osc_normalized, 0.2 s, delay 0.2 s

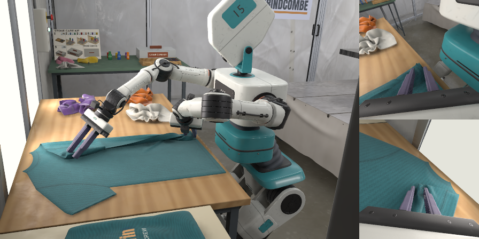R 745 11 31, 66 20 -73, 52 -82 25, 30. L 253 -86 28, -34 -65 -68, -88 47 0, 30. Base. Camera 688 1273 606, -26 -91 -34, -96 26 3

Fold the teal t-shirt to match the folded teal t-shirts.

[-0.041, 0.032, 0.140, 0.045, 0.041, -0.079, 0.44, 0.035, 0.086, 0.125, 0.035, -0.017, -0.003, 0.44, 0.000, 0.000, 0.000]
